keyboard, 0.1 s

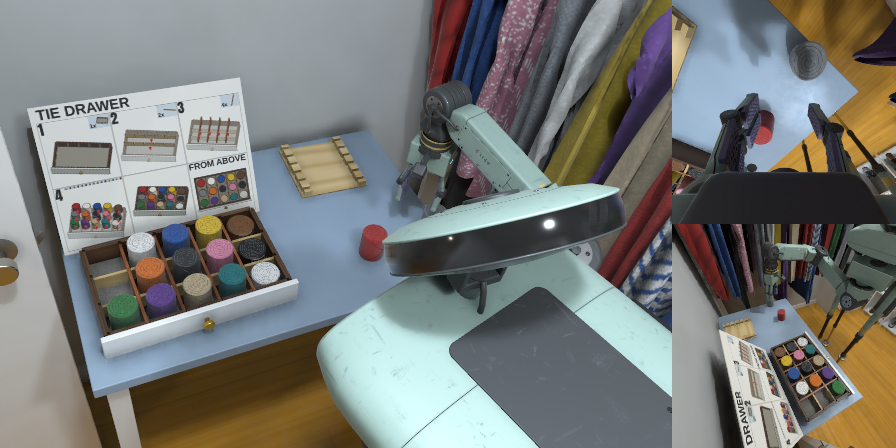R 291 925 998, 0 100 0, 88 0 -47, 62. Base. Camera 1056, 9 72 69, 99 -12 0

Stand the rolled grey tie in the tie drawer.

> d13 f2 w7
